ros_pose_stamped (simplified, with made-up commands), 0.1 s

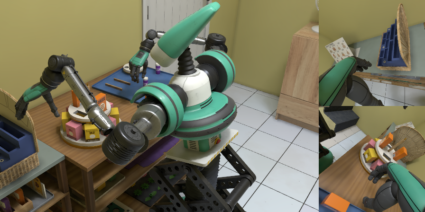R 463 -168 936, 5 1 -100, -7 100 0, 42, tips 15 19 124, 24 75 125, 6 76 125, -9 40 66, -21 39 59. L 360 490 1087, -1 0 -100, -81 -59 1, 96, tips 15 12 123, 21 -106 124, 4 -106 125, -13 -107 122, -28 -104 102. Base. Camera -585 1079 1753, 51 -69 -52, -80 -60 2
right_pose: {position: {x: 0.4634, y: -0.1680, z: 0.9358}, orientation: {x: -0.033, y: 0.999, z: 0.003, w: 0.026}}
right_gripper: {position: 0.0421}
right_thumb: {thumb_x: 0.0148, thumb_y: 0.0185, thumb_z: 0.1245}
right_index: {index_x: 0.0238, index_y: 0.0755, index_z: 0.1252}
right_middle: {middle_x: 0.0063, middle_y: 0.0758, middle_z: 0.1252}
right_ring: {ring_x: -0.0095, ring_y: 0.0402, ring_z: 0.0659}
right_little: {little_x: -0.0211, little_y: 0.0388, little_z: 0.0595}
left_pose: {position: {x: 0.3596, y: 0.4902, z: 1.0873}, orientation: {x: 0.890, y: -0.455, z: -0.005, w: 0.002}}
left_gripper: {position: 0.0960}
left_thumb: {thumb_x: 0.0151, thumb_y: 0.0120, thumb_z: 0.1231}
left_index: {index_x: 0.0211, index_y: -0.1057, index_z: 0.1242}
left_middle: {middle_x: 0.0040, middle_y: -0.1062, middle_z: 0.1253}
left_ring: {ring_x: -0.0125, ring_y: -0.1069, ring_z: 0.1215}
left_little: {little_x: -0.0281, little_y: -0.1044, little_z: 0.1022}
base: {forward: 0.0000, left: 0.0000, turn_left: 0.000}

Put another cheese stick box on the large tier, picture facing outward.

right_pose: {position: {x: 0.4467, y: -0.2056, z: 0.9093}, orientation: {x: -0.033, y: 0.999, z: 0.001, w: 0.006}}
right_gripper: {position: 0.0415}
right_thumb: {thumb_x: 0.0148, thumb_y: 0.0186, thumb_z: 0.1244}
right_index: {index_x: 0.0238, index_y: 0.0750, index_z: 0.1254}
right_middle: {middle_x: 0.0063, middle_y: 0.0753, middle_z: 0.1244}
right_ring: {ring_x: -0.0097, ring_y: 0.0402, ring_z: 0.0654}
right_little: {little_x: -0.0209, little_y: 0.0388, little_z: 0.0595}
left_pose: {position: {x: 0.3594, y: 0.4903, z: 1.0875}, orientation: {x: 0.891, y: -0.455, z: -0.005, w: 0.002}}
base: {forward: 0.0002, left: 0.0000, turn_left: 0.000}
